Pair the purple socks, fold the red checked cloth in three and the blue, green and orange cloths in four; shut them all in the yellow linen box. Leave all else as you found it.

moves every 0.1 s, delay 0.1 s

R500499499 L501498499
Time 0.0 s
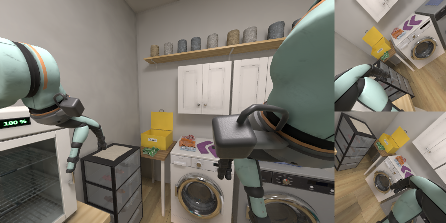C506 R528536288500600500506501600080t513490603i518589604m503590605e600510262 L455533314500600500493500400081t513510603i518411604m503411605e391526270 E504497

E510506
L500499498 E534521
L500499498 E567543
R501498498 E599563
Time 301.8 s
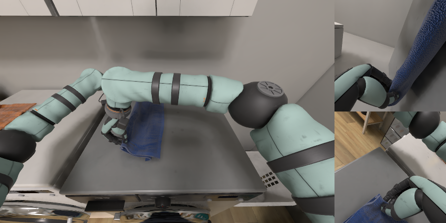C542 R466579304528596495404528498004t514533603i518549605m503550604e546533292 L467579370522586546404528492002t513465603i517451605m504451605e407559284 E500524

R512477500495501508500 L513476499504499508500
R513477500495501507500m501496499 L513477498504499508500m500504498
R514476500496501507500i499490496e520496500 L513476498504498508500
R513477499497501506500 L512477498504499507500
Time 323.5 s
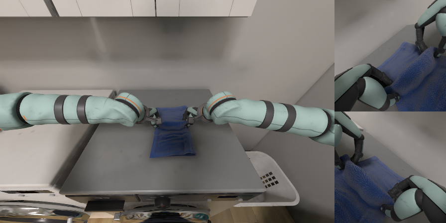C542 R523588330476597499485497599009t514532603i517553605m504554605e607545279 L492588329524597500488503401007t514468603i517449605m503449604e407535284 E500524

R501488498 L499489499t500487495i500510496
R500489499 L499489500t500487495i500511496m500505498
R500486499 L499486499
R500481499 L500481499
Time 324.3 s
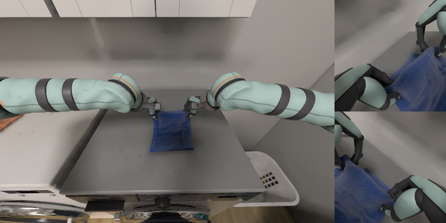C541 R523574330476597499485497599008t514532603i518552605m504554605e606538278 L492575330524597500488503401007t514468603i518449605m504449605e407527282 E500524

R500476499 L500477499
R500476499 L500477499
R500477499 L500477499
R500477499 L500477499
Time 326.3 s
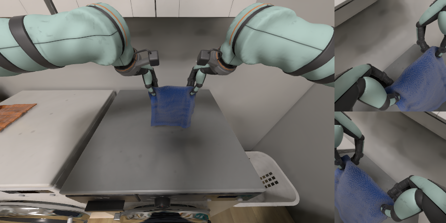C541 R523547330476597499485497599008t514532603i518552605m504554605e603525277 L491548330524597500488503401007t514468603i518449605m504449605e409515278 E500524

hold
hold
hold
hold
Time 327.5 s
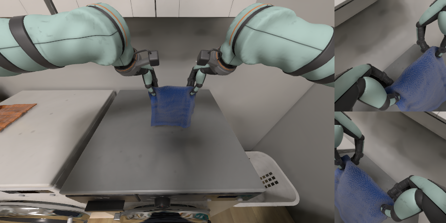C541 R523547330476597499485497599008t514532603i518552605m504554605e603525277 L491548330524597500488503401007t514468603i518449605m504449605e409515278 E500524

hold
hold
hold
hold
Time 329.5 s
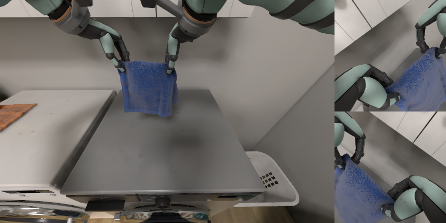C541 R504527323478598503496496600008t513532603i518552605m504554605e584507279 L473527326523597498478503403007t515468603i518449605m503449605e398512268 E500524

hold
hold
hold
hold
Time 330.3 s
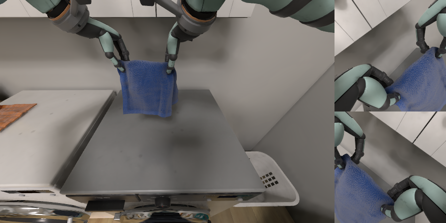C541 R504527323478598502496497600008t513532603i518552605m504554605e584507279 L473526326523597498478503402007t515468603i518449605m503449605e398511268 E500524

hold
B500502500
B500511500
B501524501
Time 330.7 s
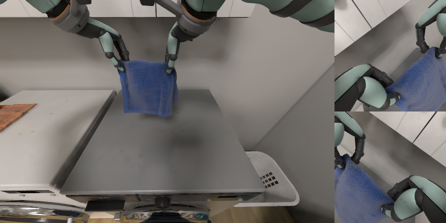C541 R504527323478598502496497600008t513532603i518552605m504554605e583507279 L473526326523597498478503402007t515468603i518449605m503449605e398511268 E500524

B502537502
B502548502
B503556502
B503559503
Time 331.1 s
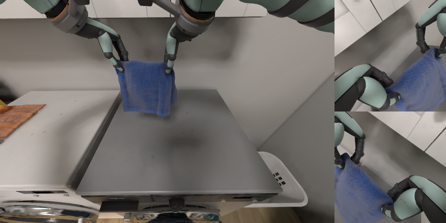C541 R503527323478597502496497600008t513532603i518552605m504554605e582507279 L472526326523597498478503402007t515468603i518449605m503449605e396512267 E500524

B502558503
B502553502
B502546502
B502536502
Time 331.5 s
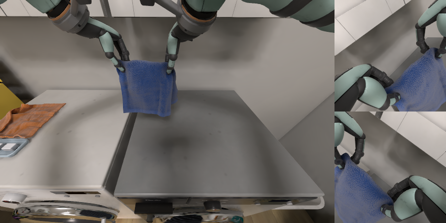C541 R504526323478598502496497600008t513532603i518552605m504554605e585507279 L473527326523597498478503403007t515468603i518449605m503449605e399511268 E500524

B501523501
B500510501
B500505500
B500510500
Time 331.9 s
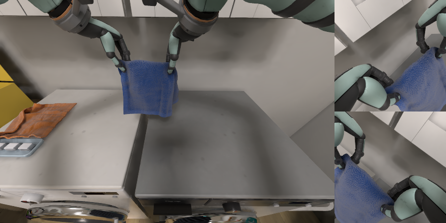C542 R505527323479598502496497600008t514532603i518552605m504554605e586507278 L474527326523597498478503402007t515468603i518449605m503449605e400511268 E500524

B500518500
L491500499 B500526500
B500534500
B500541500
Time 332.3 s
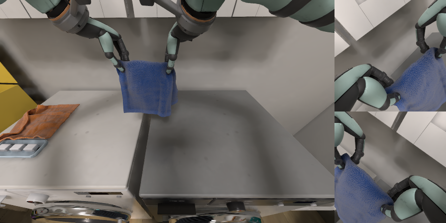C541 R503527323478597502496497600008t514532603i518552605m504554605e582507279 L472526326522597498478503402007t515468603i518449605m503449605e396511268 E500524

B500547500
B500552500
B500557500
B500561500
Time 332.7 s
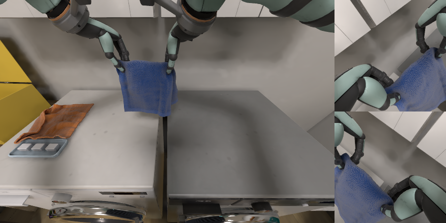C541 R504527323478597502496497600008t514532603i518552605m504554605e583507279 L473526326523597498478503402007t515468603i518449605m503449605e397511268 E500524

B500565500
B500568501
B500569501
B500569500
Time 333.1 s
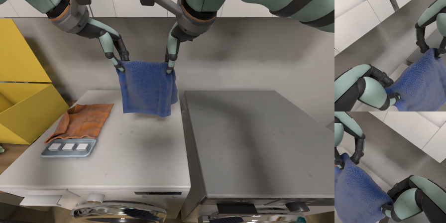C541 R504527323478598502496497600008t514532603i518552605m504554605e583507279 L473527326523597498478503402007t515468603i518449605m503449605e398511268 E500524

B500570500
B500569500
B500567500
B500564500
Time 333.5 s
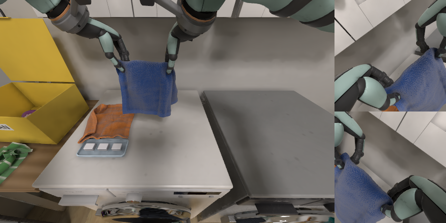C541 R504527323478598502496497600008t514532603i518552605m504554605e584507279 L473527326523597498478503402007t515468603i518449605m503449605e398511268 E500524

B500561501
B500556501
B500552500
B500546500
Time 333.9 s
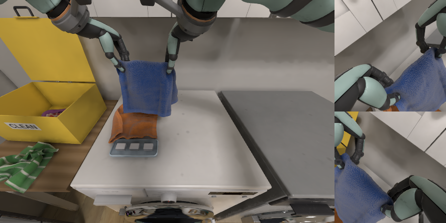C541 R504527323478598502496497600008t514532603i518552605m504554605e584507279 L473527326523597498478503403007t515468603i518449605m503449605e399511268 E500524

B500540500
B500532500
B500525500
B500518500
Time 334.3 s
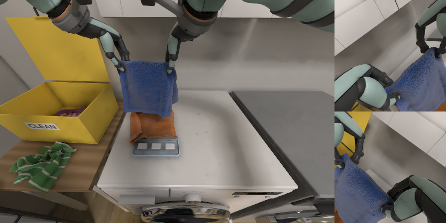C541 R504527323478598502496497600008t514532603i518552605m504554605e585507279 L473527326523597498478503403007t515468603i518449605m503449605e399511268 E500524

B500510500
B500505501
B502512504
B505526509
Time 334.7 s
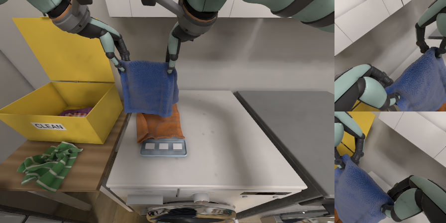C541 R504527323478598502496497600008t514532603i518552605m504554605e584507279 L473527326523597498478503403007t515468603i518449605m503449605e399511268 E500524

B507539514
B508549517
B508555519
B508555519
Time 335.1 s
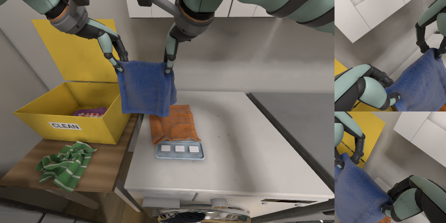C541 R503527323478598502496497600008t514532603i518552605m504553605e582507279 L472527326523597498478503402007t515468603i518449605m503449605e396512267 E500524

B508549517
B506538514
B504525509
B503511505
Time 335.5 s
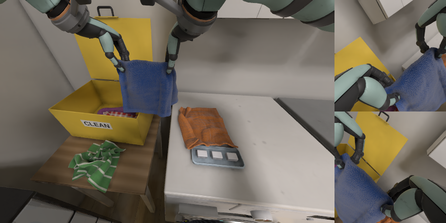C542 R504527323479598502496497600008t514532603i518552605m504553605e586507278 L473527326523597498478503403006t514468603i518449605m503449605e400511267 E500524

B505510509
B511520521
Rt500514495 B517531531
L486502503500500499500 B519534533
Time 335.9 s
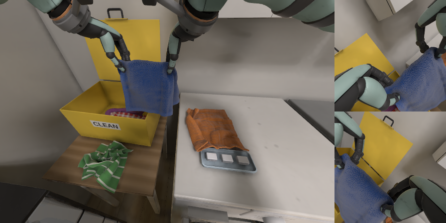C541 R504526323477597503496496600008t514532603i518552605m504553605e580507280 L473526326522598499478503403007t514468603i518449605m503449605e394512269 E500524

L489501502 B516527526
Ri499490496 B508514513
hold
hold
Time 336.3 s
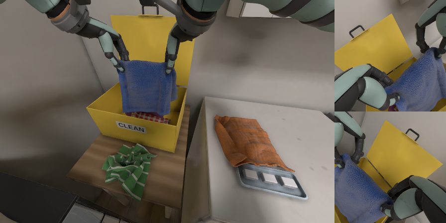C542 R504527323480598502496498600008t515532603i518552605m504553605e588506276 L473527325524597498478503403006t514468603i518449605m503449605e402511265 E500524

hold
hold
hold
hold
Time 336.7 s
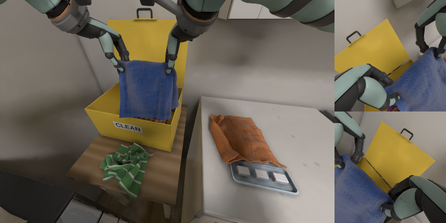C541 R504526323478597503496497600008t515532603i517552605m504553605e582507280 L473526326522598499478504403006t514468603i518449605m503449605e397512268 E500524

hold
hold
hold
hold
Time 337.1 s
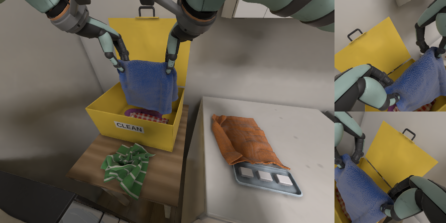C541 R504526323478598502496497600008t515532603i517552605m504553605e584507279 L473526326522597498478504403006t514468603i518449605m503449605e398511268 E500524

E503500
E521498
E548495
E570493
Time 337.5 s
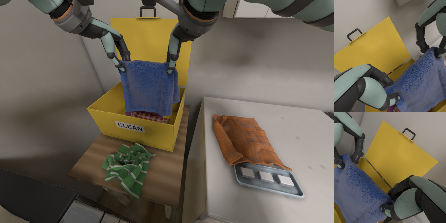C541 R506527323478598503498497600008t515532603i517552605m504553605e585507277 L475527327522597498476503403006t514468603i518449605m503449605e399511270 E501524

E573493
E554495
hold
hold
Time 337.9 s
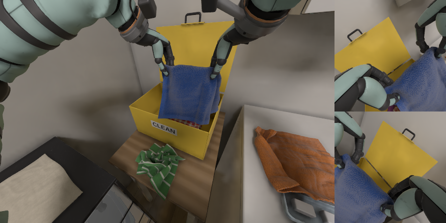C539 R532528318480598509525497597008t515532603i517552605m504553605e595508253 L503528330521597492450504413006t514468603i518449605m503449605e414513296 E518522

hold
hold
hold
hold
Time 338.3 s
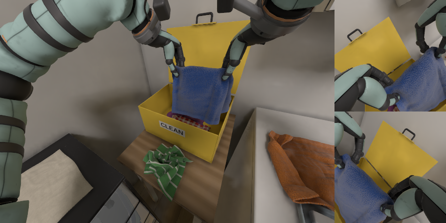C538 R536528317480598509529497596008t515532603i517552605m504553605e596508249 L507528330521597491447503415006t514468603i518449605m503449605e417513299 E520522

hold
hold
hold
hold
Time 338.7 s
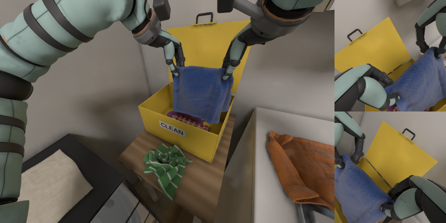C538 R536528317480598509529497596008t515532603i517552605m504553605e596508249 L507528330521597491447503415006t514468603i518449605m503449605e417513299 E520522

hold
hold
hold
hold
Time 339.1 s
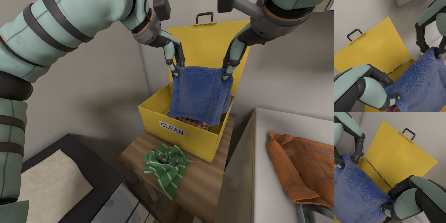C538 R536528317480598509529497596008t515532603i517552605m504553605e596508249 L507528330521597491447503415006t514468603i518449605m503449605e417513299 E520522

hold
hold
hold
hold
